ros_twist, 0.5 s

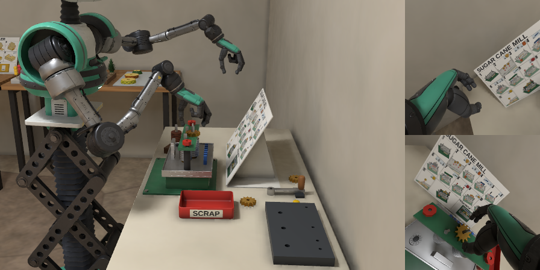R 428 5 213, 0 1 -100, 99 13 0, 58, tips 15 10 124, 23 83 125, 7 83 125, -10 41 66, -21 40 59. L 561 350 336, 0 0 -100, -100 1 0, 38, tips 16 -20 124, 24 -73 126, 6 -73 125, -10 -40 66, -22 -40 59. Base. Camera 538 -1520 692, -5 94 -33, 100 5 0

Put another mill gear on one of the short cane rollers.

right_twist: {linear: {x: -0.001, y: 0.001, z: 0.025}, angular: {x: 0.00, y: 0.00, z: 0.02}}
right_gripper: {position: 0.058}
right_thumb: {thumb_x: 0.000, thumb_y: 0.000, thumb_z: 0.000}
right_index: {index_x: 0.000, index_y: 0.000, index_z: 0.000}
right_middle: {middle_x: 0.000, middle_y: 0.000, middle_z: 0.000}
right_ring: {ring_x: 0.000, ring_y: 0.000, ring_z: 0.000}
right_little: {little_x: 0.000, little_y: 0.000, little_z: 0.000}
left_twist: {linear: {x: 0.000, y: 0.000, z: 0.000}, angular: {x: 0.00, y: 0.00, z: 0.00}}
left_gripper: {position: 0.038}
left_thumb: {thumb_x: 0.000, thumb_y: 0.000, thumb_z: 0.000}
left_index: {index_x: 0.000, index_y: 0.000, index_z: 0.000}
left_middle: {middle_x: 0.000, middle_y: 0.000, middle_z: 0.000}
left_ring: {ring_x: 0.000, ring_y: 0.000, ring_z: 0.000}
left_little: {little_x: 0.000, little_y: 0.000, little_z: 0.000}
cmd_vel: {linear: {x: 0.000, y: 0.000}, angular: {z: 0.000}}
